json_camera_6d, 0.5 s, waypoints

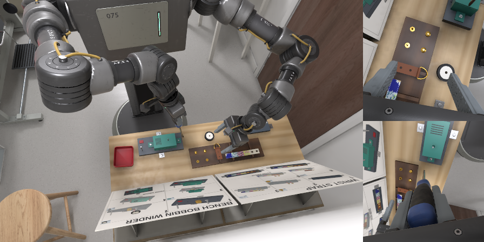R -18 -7 868, 17 51 84, -54 -67 52, 29. L 164 83 976, -49 48 73, -25 -88 41, 82. Base. Camera 1002, 5 -44 -90
{"right": {"position": [-0.018, -0.007, 0.868], "rotation": [-0.826, 0.540, -0.158, -0.535, -0.667, 0.518], "gripper": 0.029}, "left": {"position": [0.164, 0.083, 0.976], "rotation": [-0.836, -0.016, -0.549, -0.250, -0.878, 0.407], "gripper": 0.082}, "base": [0.000, 0.000, 0.000]}

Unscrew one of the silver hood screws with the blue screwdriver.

{"right": {"position": [-0.010, -0.002, 0.878], "rotation": [-0.990, 0.125, -0.065, -0.141, -0.874, 0.465], "gripper": 0.001}, "left": {"position": [0.169, 0.085, 0.978], "rotation": [-0.853, 0.003, -0.523, -0.255, -0.875, 0.410], "gripper": 0.082}, "base": [0.000, 0.000, 0.000]}
